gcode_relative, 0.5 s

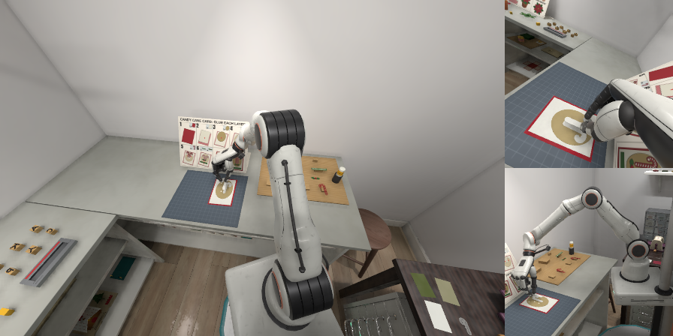R 627 114 860, -22 9 -97, 42 91 -1, 0, tips 22 56 177, 22 86 178, 9 64 91, -14 60 81, -31 59 73. Base. Camera 19 134 1566, 66 -20 -72, -29 -96 0

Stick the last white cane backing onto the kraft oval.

G91 G1 X4.4 Y17.4 Z-19.3 A-0.3 B0.2 C0.3 S0.3
M100 (thumb) -0.1 -1.9 0.7
M100 (index) -0.2 2.9 0.8
M100 (middle) 0.1 0.0 -1.6
M100 (little) -0.4 0.0 -1.3
